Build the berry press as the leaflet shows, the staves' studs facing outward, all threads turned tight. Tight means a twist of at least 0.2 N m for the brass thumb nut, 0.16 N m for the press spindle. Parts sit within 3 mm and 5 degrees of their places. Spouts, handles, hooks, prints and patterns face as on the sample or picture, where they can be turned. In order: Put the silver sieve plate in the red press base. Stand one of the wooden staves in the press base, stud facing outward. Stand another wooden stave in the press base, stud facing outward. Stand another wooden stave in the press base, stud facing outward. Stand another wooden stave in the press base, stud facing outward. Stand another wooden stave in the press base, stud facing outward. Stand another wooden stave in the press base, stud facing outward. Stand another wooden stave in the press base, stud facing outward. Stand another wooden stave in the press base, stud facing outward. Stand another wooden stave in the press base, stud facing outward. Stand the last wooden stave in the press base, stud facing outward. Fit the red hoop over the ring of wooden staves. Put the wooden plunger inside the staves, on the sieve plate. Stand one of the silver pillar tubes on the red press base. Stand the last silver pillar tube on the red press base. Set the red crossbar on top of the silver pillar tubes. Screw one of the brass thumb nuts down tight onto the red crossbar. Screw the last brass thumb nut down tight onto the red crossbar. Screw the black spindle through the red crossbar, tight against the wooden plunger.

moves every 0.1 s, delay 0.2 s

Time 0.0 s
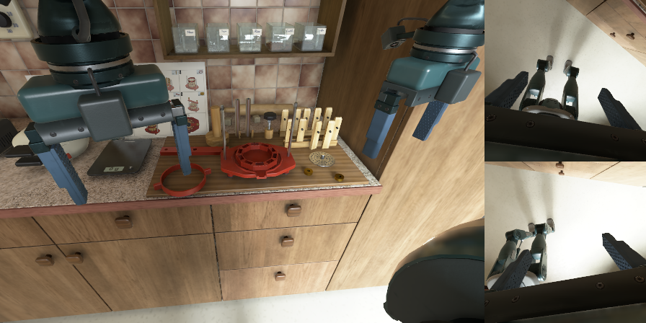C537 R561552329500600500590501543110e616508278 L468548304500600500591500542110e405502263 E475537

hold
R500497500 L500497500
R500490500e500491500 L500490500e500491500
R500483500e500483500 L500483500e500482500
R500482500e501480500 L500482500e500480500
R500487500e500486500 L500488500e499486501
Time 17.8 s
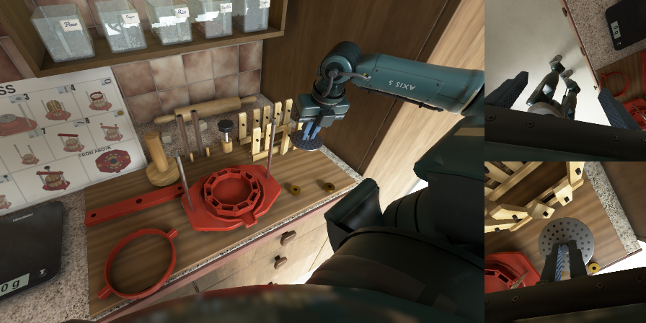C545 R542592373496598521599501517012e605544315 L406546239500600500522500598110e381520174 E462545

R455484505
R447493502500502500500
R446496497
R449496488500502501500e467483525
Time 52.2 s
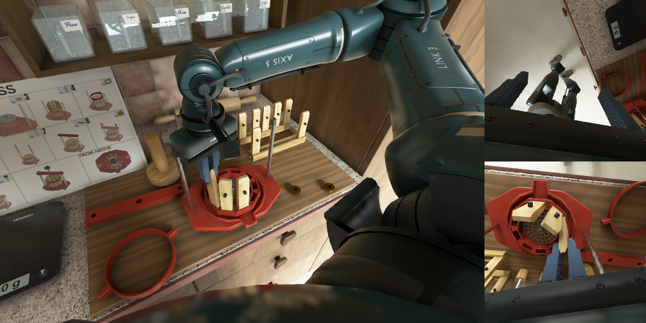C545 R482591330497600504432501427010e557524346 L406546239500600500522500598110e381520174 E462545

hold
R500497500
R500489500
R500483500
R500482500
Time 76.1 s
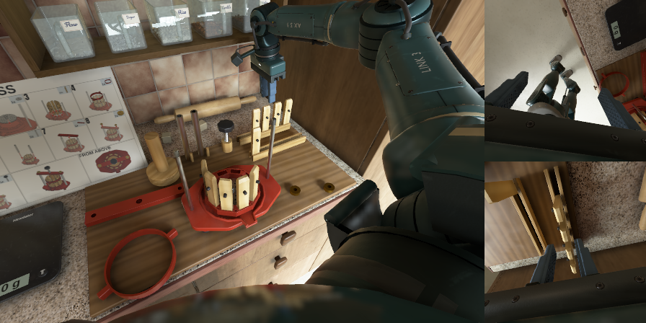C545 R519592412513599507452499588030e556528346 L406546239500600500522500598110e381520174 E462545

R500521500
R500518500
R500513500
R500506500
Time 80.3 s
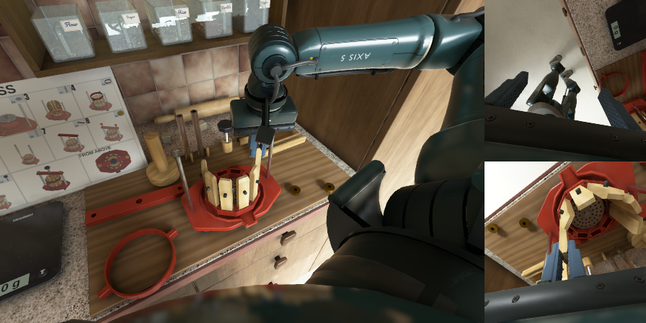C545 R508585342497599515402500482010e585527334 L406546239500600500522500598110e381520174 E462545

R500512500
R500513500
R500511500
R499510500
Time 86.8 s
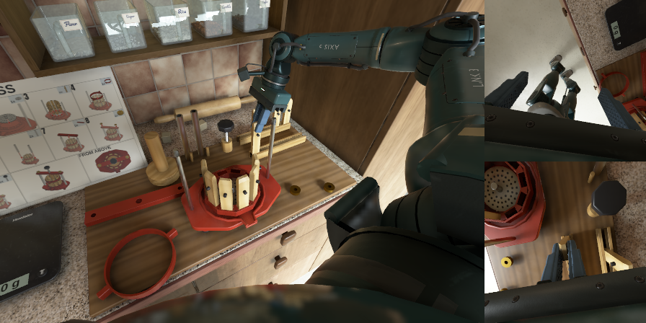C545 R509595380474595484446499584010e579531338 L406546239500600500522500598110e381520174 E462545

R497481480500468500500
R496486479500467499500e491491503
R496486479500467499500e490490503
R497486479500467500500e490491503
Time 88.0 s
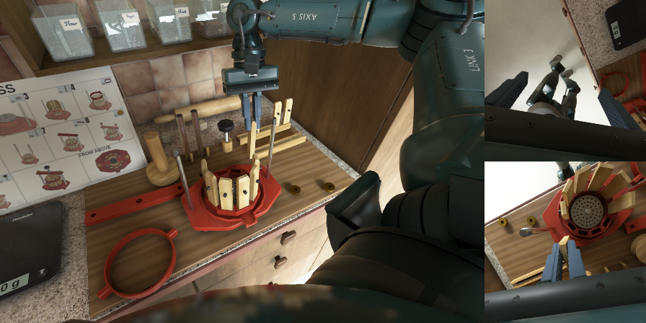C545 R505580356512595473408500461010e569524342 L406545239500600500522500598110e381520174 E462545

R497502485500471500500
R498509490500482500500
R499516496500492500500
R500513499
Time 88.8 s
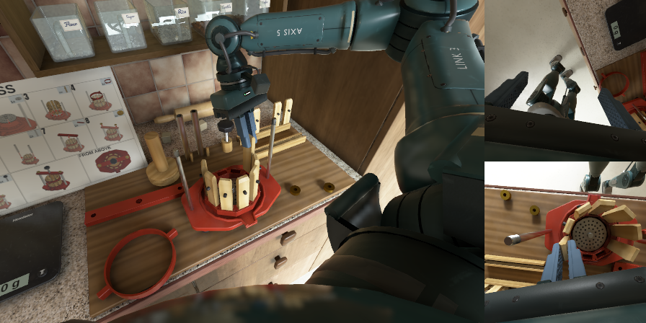C545 R504585349522595479431500428010e565524343 L406546239500600500522500598110e381520174 E462545

R500511500
R500513500
R500511500
R500510500
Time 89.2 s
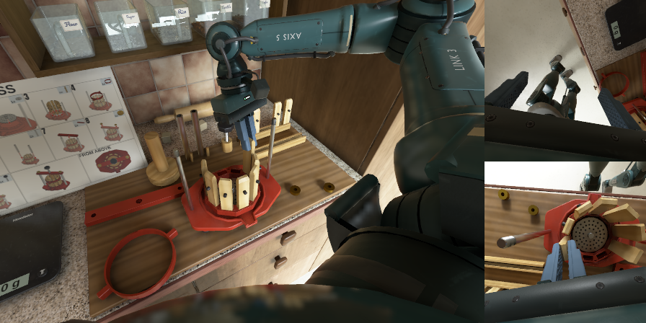C545 R504588349522595479431500428010e565525343 L406546239500600500522500598110e381520174 E462545

R500510500
R500511500
R500510500
R500506500
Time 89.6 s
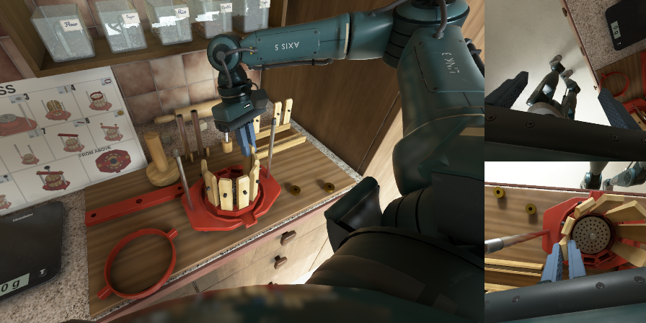C545 R504593349522595479431500428010e565527344 L406546239500600500522500598110e381520174 E462545

hold
R500502500
hold
R500502500500500500516
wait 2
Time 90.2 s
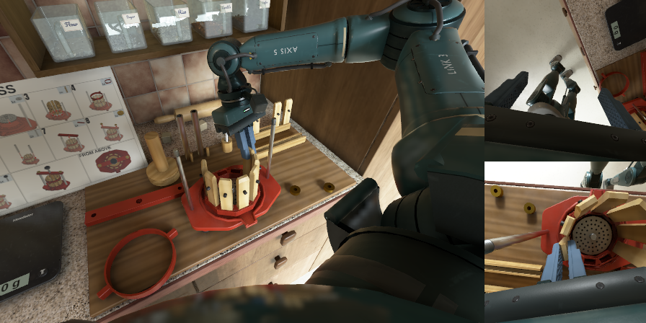C545 R504594350522595479431501428010e564527344 L406546239500600500522500598110e381520174 E462545

hold
hold
R500500500
hold
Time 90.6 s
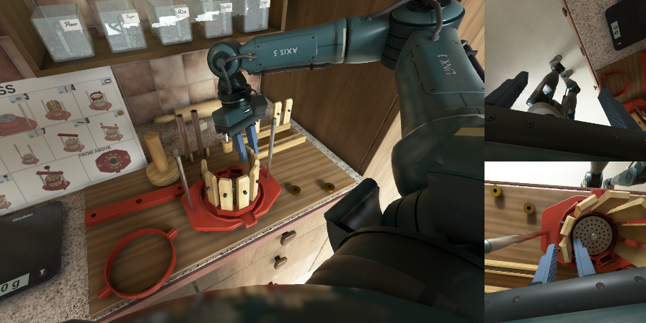C545 R504594349522595479431501428026e564527344 L406546239500600500522500598110e381520174 E462545

hold
hold
hold
R500487500
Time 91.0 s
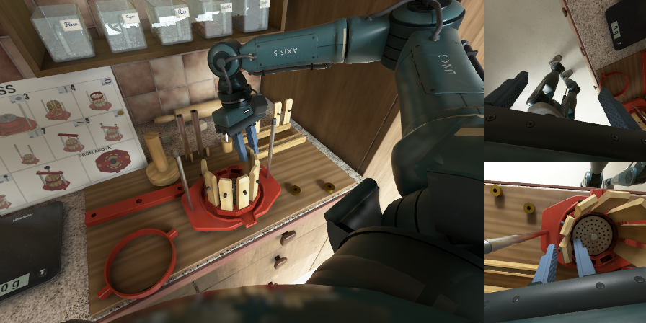C545 R504595349522595479431501428026e565527344 L406546239500600500522500598110e381520174 E462545

R501474502500499500504
R506468510500494500500e503486496
R511471521500489500500e504488496
R518482536500482500500
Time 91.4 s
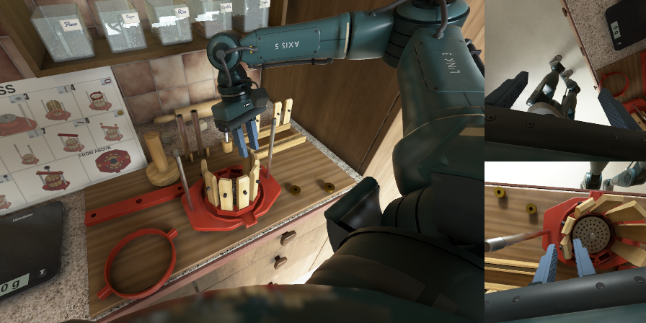C545 R504588350523595480432501427030e565524343 L406546239500600500522500598110e381520174 E462545

R523495546500477500500
R526503551501475499500
R526505552501475499500
R526506552501474499500
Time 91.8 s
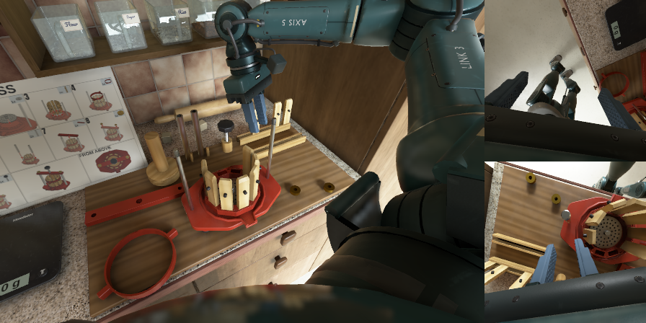C545 R512582366527595486454500411030e567524343 L406546239500600500522500598110e381520174 E462545

R526506552501474500500
R526507552501474500500e497500501
R525507552501474500500e495501502
R525506553502474500500
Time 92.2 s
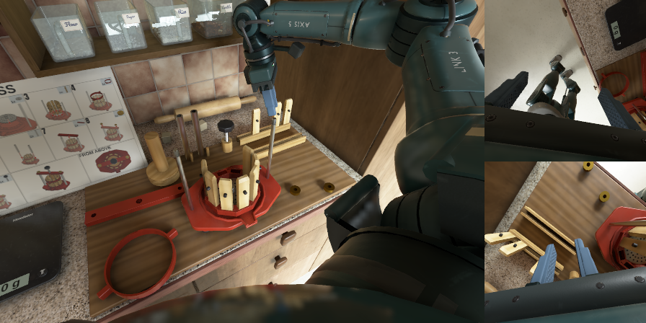C545 R523584387530595497489500401030e566526343 L406546239500600500522500598110e381520174 E462545

R524506552502474500500
R523507551501475499500
R522508547501476499500
R516510536501482500500
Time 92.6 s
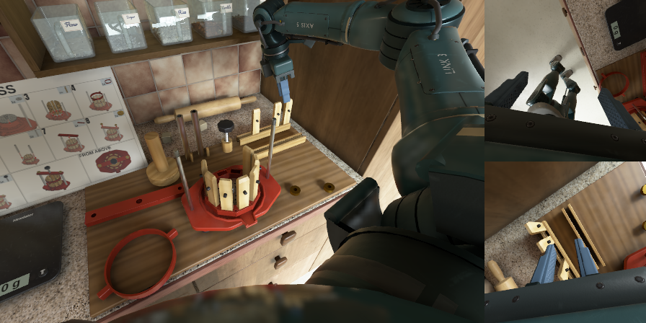C545 R533586409530595508526500403030e562528345 L406546239500600500522500598110e381520174 E462545

R511512524502489500500
R504509512502494500500
hold
hold
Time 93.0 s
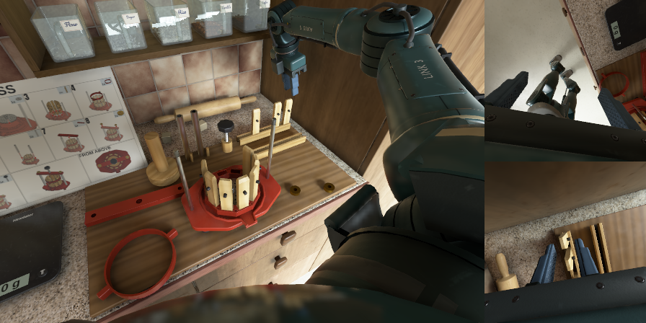C545 R539591422528595515547500412030e558531346 L406546239500600500522500598110e381520174 E462545

hold
R499510500
R498520500
R498524500
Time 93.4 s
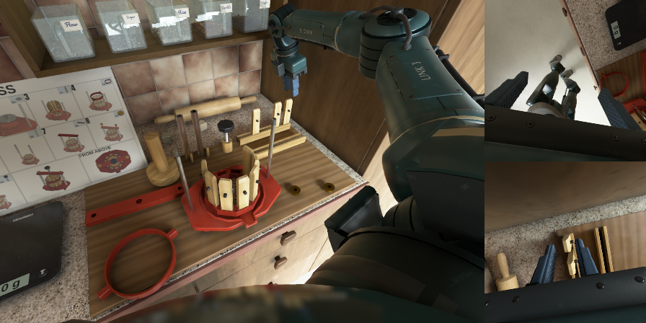C545 R539592422527595516548501412030e558532346 L406546239500600500522500598110e381520174 E462545

R498521501
R499519501
R500517500
R500510500
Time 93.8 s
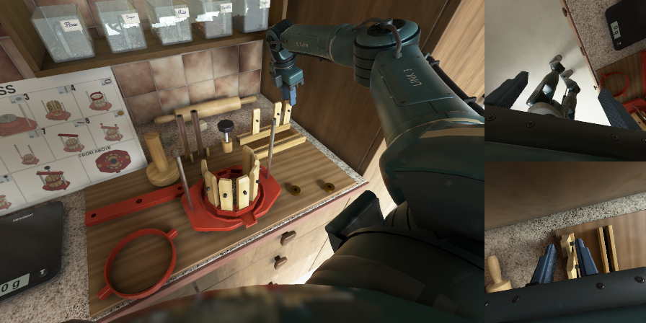C545 R538602422527595516548501412030e557536347 L406546239500600500522500598110e381520174 E462545

hold
hold
R500500500499500500470
R500500500
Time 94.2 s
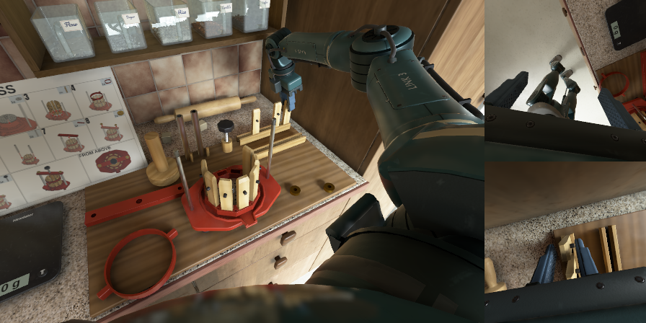C545 R538604422527595516548501412030e556537347 L406546239500600500522500598110e381520174 E462545

hold
hold
hold
hold
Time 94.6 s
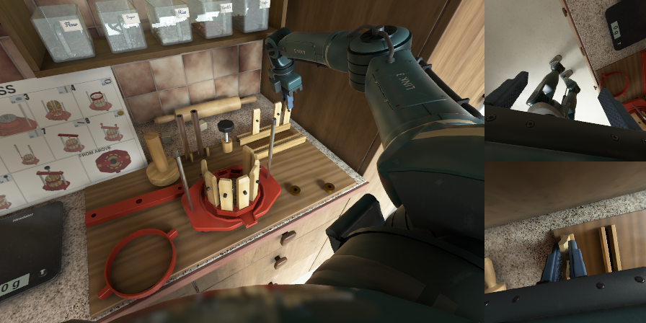C545 R538604422527595515548500412010e556537347 L406546239500600500522500598110e381520174 E462545

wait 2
R500487500
R500472500
R500458499
R500452499
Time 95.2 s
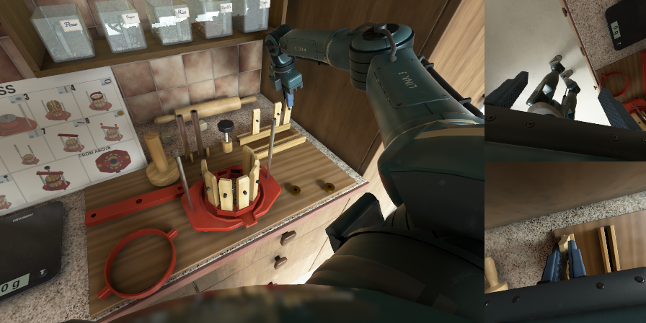C545 R538599422527595515548500412010e556535347 L406546239500600500522500598110e381520174 E462545

R500447499
R498447498500501500500
R493454491500508500500e494478496
R488464482500517500500
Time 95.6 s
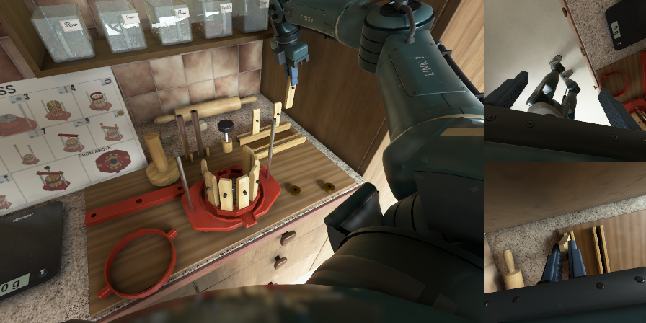C545 R538577422527595515547500412010e557527346 L406546239500600500522500598110e381520174 E462545

R481480472499526500500
R475494465499532500500
R473503462499534500500
R473505461499535500500
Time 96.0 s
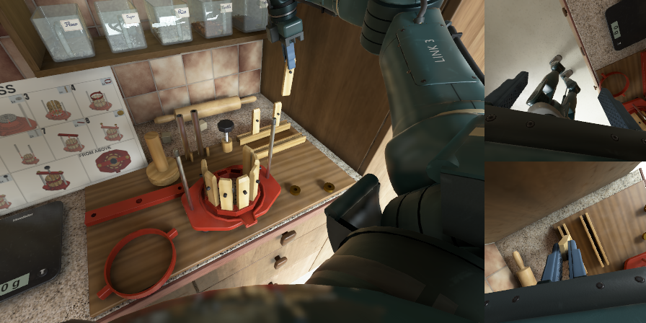C545 R531567411531595505515501401010e555521345 L406546239500600500522500598110e381520174 E462545

R473506461499536501500
R472507461499536501500
R472508462499536501500
R471508462499535500500e502500499
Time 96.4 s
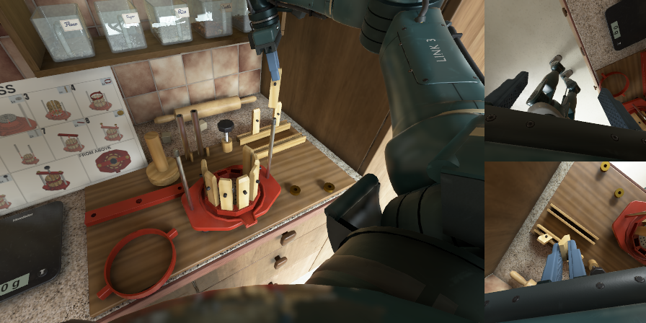C545 R520569395529595490465501406010e555521345 L406546239500600500522500598110e381520174 E462545

R471508462499536500500e503499499
R470507462499536501500
R471508463499536501500
R471508464499536501500
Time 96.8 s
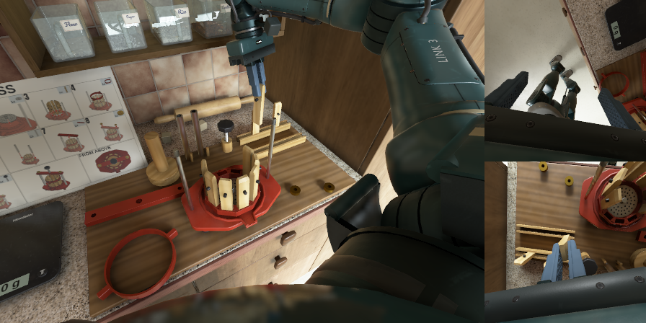C545 R508573379520595477424501436010e557521345 L406546239500600500522500598110e381520174 E462545

R470507464499536500500
R469507463499536500500
R469507464500536501500e507498498
R470507465500536501500e508497497
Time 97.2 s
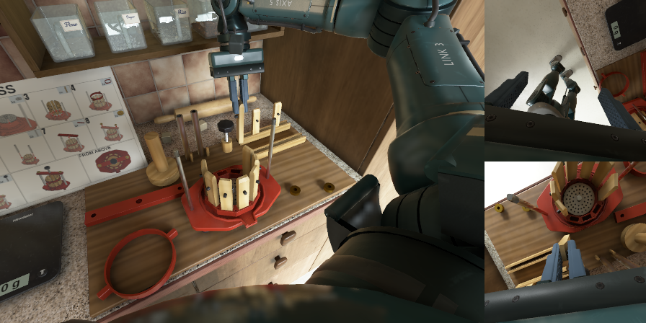C545 R495576363506595471402500481010e559523344 L406546239500600500522500598110e381520174 E462545

R471509466499535501500e505498498
R473511468499532500500
R480515477499524500500
R488517487500515500500
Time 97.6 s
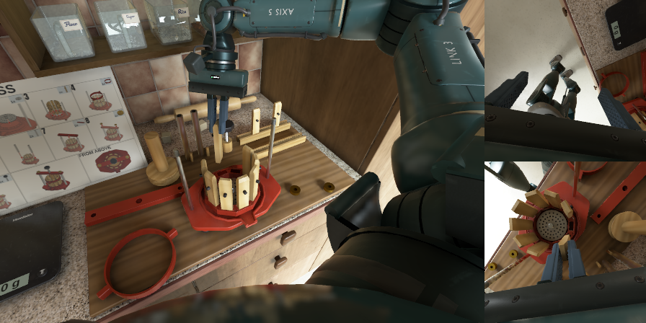C545 R483580349491596472405500530010e561521344 L406546239500600500522500598110e381520174 E462545

R495513495500507500500
hold
hold
hold
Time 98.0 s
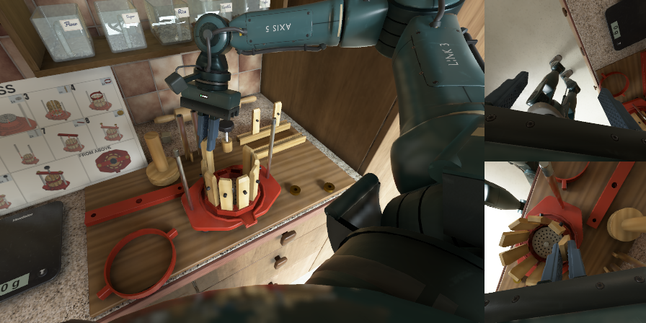C545 R480585345487595473410500543010e561522344 L406546239500600500522500598110e381520174 E462545

R500505501
R501511501
R501513500
R501512500
R500510500
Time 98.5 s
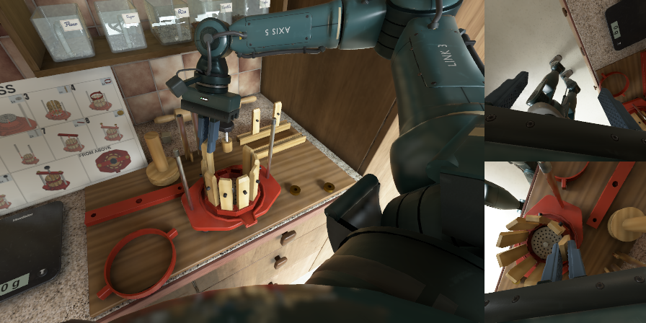C545 R480588346487596473410500543010e561524344 L406546239500600500522500598110e381520174 E462545

R500510500
R500510500
R499511500
hold
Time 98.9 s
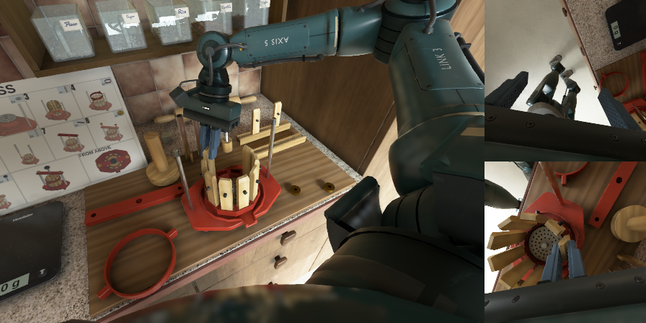C545 R480592345487596473410500543010e560525345 L406546239500600500522500598110e381520174 E462545

hold
R500500500
hold
R500500501500500500516
hold
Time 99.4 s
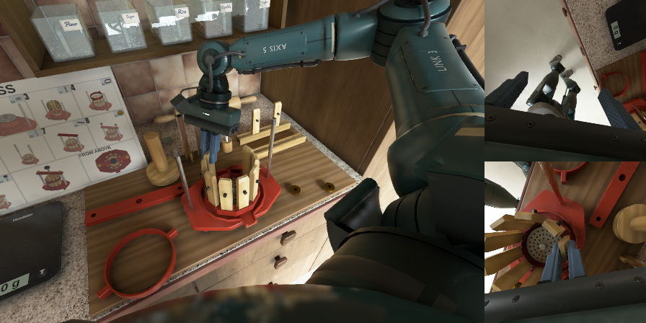C545 R480595345487596473410500543010e560526345 L406546239500600500522500598110e381520174 E462545

hold
hold
hold
hold
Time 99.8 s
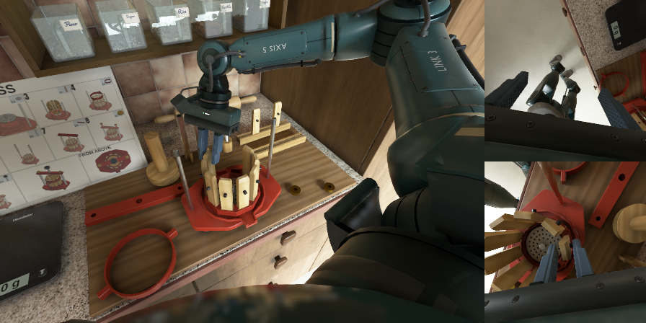C545 R480595346487596473410500543026e560526345 L406546239500600500522500598110e381520174 E462545

hold
hold
R500487499
R501474501500501500504
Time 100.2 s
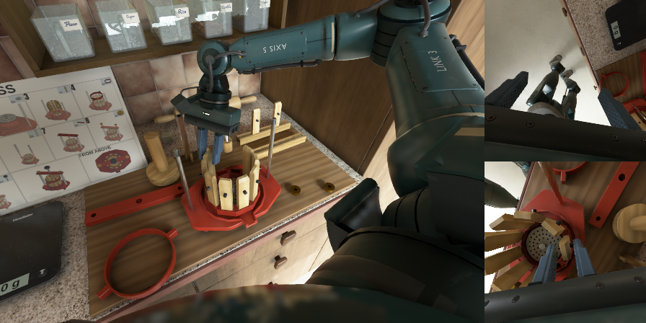C545 R480595346487596473410500543026e560526345 L406546239500600500522500598110e381520174 E462545

R505468510502503500500
R510472521503506499500
R517484535504510498500e510492495
R522497546505514497500
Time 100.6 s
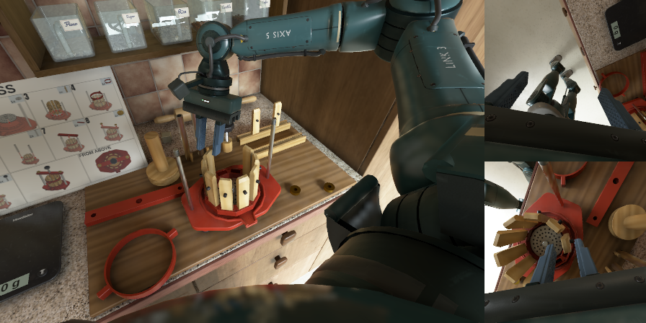C545 R482585348487596476411499545030e563523344 L406546239500600500522500598110e381520174 E462545

R526504551506515495500
R526507551506515495500
R526507551505515495500
R526507551505515495500
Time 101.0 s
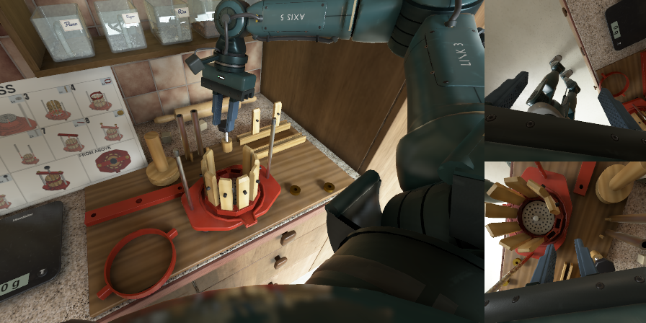C545 R491583367488598485421500562030e566522342 L406546239500600500522500598110e381520174 E462545

R526507551505515494500
R526507550505515494500
R525507549505515494500e484499504
R524507546505514494500
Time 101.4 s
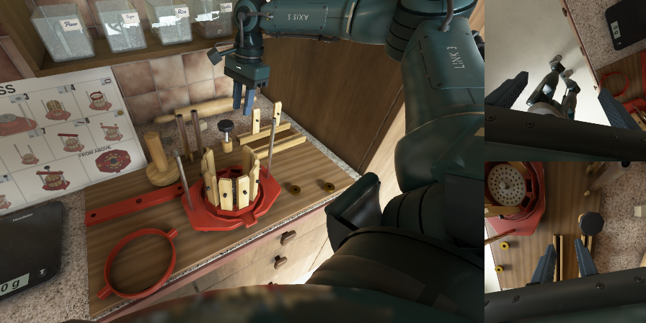C545 R502586389493600494437500577030e563524344 L406546239500600500522500598110e381520174 E462545

R518509535504510496500
R511512521502506497500
R504509510
hold
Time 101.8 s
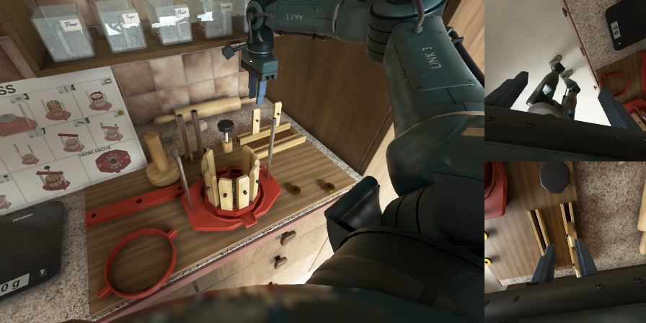C545 R511589405499600500451500587030e556526346 L406546239500600500522500598110e381520174 E462545

R499500500501500500500
hold
hold
R499510501500499500500
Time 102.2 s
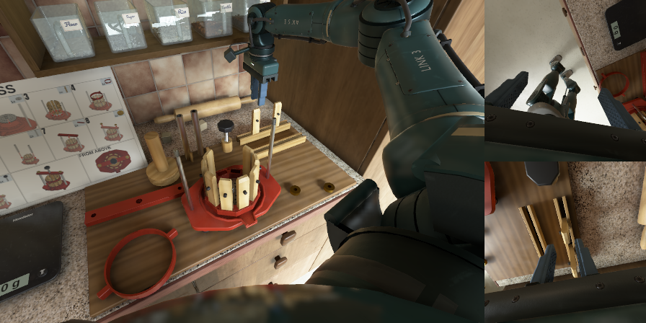C545 R511591407501600501452500588030e556526346 L406546239500600500522500598110e381520174 E462545

R498519501500497500500
R498523500
R499522500
R499520500
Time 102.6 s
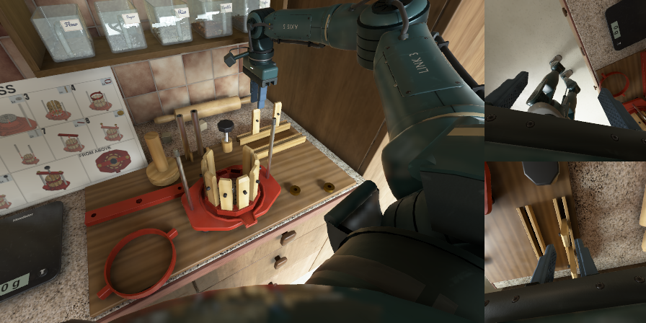C545 R511596407500600501450500587030e555529347 L406546239500600500522500598110e381520174 E462545

R500516500
R500510500
hold
hold
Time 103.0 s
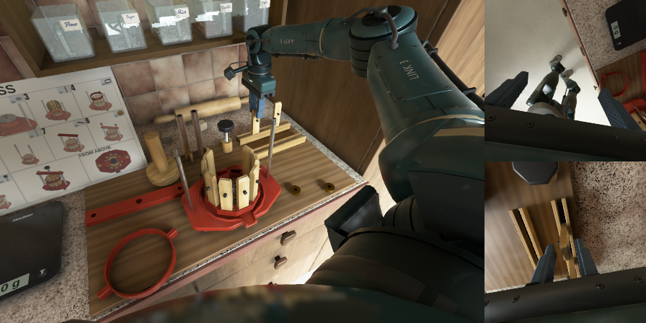C545 R510604407500600501450500587030e554532347 L406546239500600500522500598110e381520174 E462545

R500500500500500500470
hold
hold
hold
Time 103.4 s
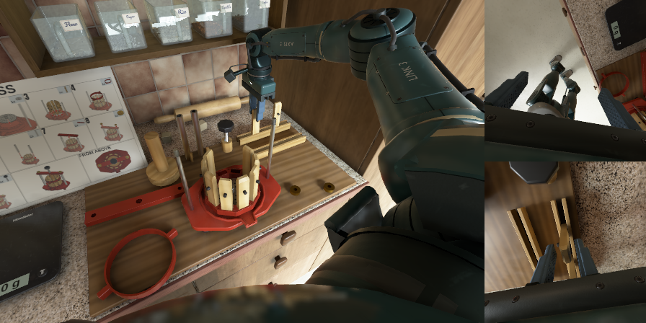C545 R510604407500600501450500587022e554532347 L406546239500600500522500598110e381520174 E462545

hold
hold
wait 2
R500487499500498500500
R499475497500495500500
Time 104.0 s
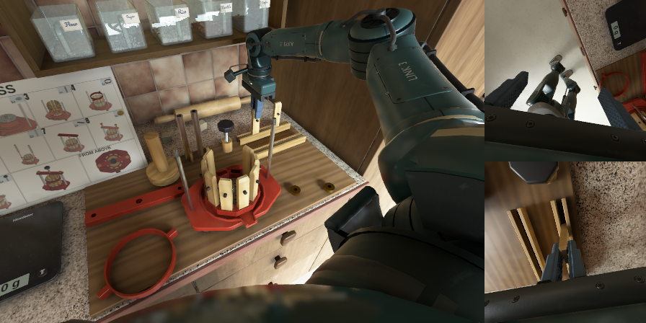C545 R510604407500600501450500587010e554532347 L406546239500600500522500598110e381520174 E462545

R497469489500486500500
R495472481500476500500
R493480477500470500500
R493489475500467500500
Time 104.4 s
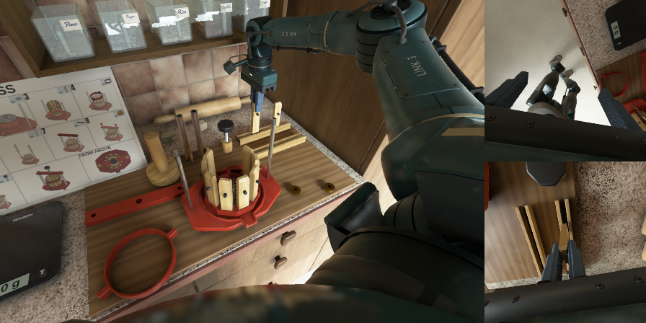C545 R510594404500600501438499579010e558527345 L406546239500600500522500598110e381520174 E462545

R493493475500466500500
R493493475500466500500e511495496
R493494475500467499500e509494496
R492494475500467500500
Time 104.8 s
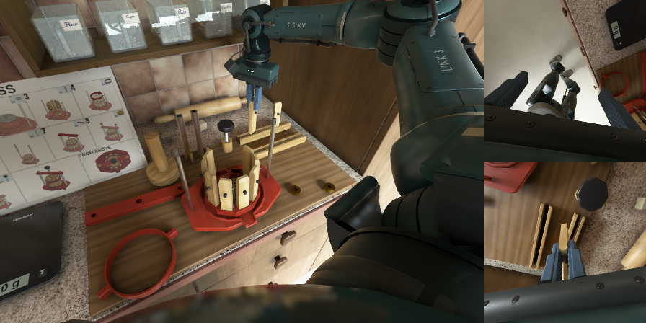C545 R507589394500600501409500541010e564525343 L406546239500600500522500598110e381520174 E462545

R492494475500467500500
R493494475500466500500
R493494475500466500500
R493493475500466500500
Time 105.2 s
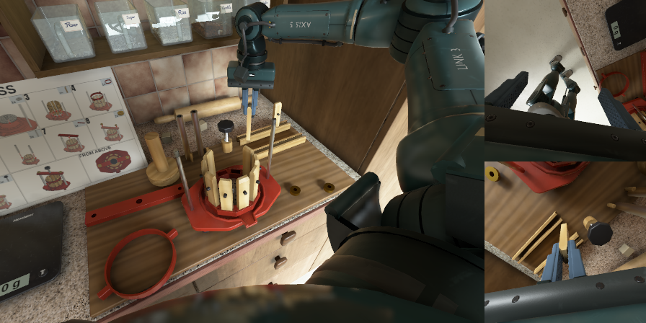C545 R504587383500600501400500493010e568524342 L406546239500600500522500598110e381520174 E462545

R493493475501467500500
R493493475501467500500e504496497
R493494475500467499500e502495498
R493494475500466499500e500496499
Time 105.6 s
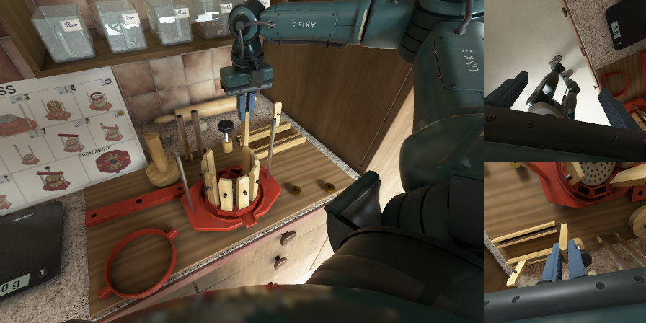C545 R501584373500600502415501447010e571524341 L406546239500600500522500598110e381521174 E462545

R493494475500466500500
R493495475500467500500
R493497476500468500500
R493501478500470500500
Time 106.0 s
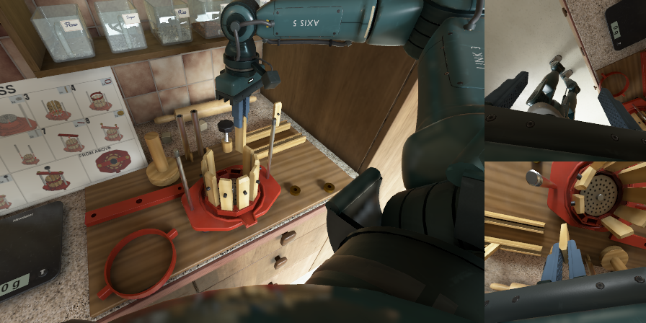C545 R498582362500600502451501413010e571522340 L406546239500600500522500598110e381520174 E462545

R496508485500479500500
R498514492500489500500
R499511497
hold
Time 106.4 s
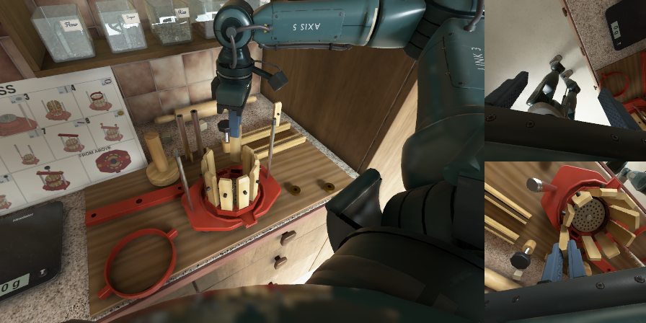C545 R496583354500600501485501401010e571524341 L406546239500600500522500598110e381520174 E462545

R500500500
hold
R500501501
R500506501
R500511500
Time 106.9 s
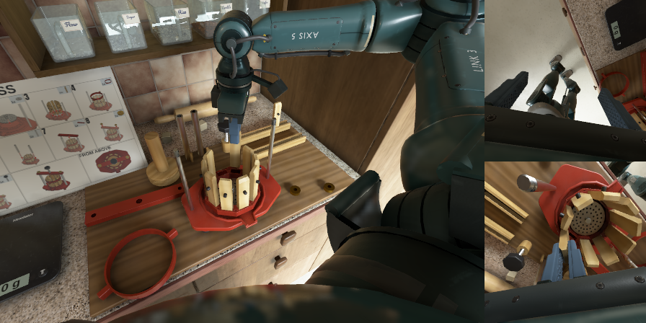C545 R496585354500600501487501401010e571524341 L406546239500600500522500598110e381520174 E462545

R500512500
R500511500e498498500
R500510500e496500501
R500510500e498502501
